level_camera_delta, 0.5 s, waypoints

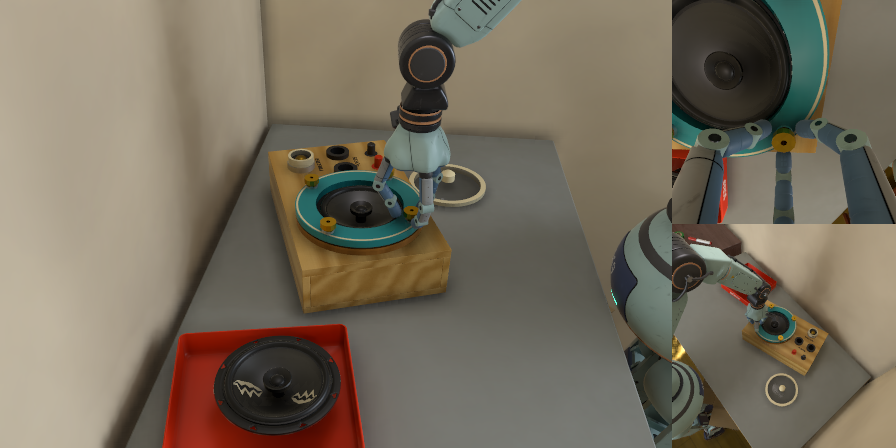R 120 554 823, 0 100 0, 96 0 -26, 30, tips 0 -24 147, 20 11 146, -20 11 146. Base. Camera 688, 0 58 82, 100 -1 0

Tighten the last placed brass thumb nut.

R500500500500504500489t500503499i494497500m506497500
